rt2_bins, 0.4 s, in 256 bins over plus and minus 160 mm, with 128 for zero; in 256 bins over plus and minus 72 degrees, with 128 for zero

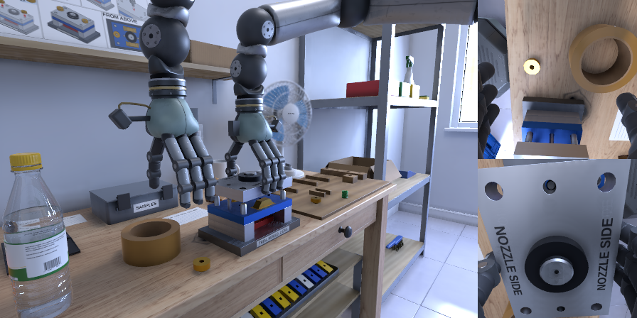R 512 55 879, 0 0 -100, -100 0 0, 103, tips 0 -62 146, 23 59 147, 0 59 147, -23 59 147. L 514 247 902, 0 -1 -100, 100 -1 0, 118, tips 0 69 145, 23 -67 147, 0 -67 147, -23 -67 147. Base. Camera 116 492 1017, 69 -70 -15, -71 -70 -2

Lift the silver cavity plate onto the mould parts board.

0 147 82 158 128 128 128 76 128 128 128 128 128 128 128 128 128 128 128 128 128 128 128 128 128 128 16 128 128 128 128 128 128 128 128 128 128 128 128 128 128 128
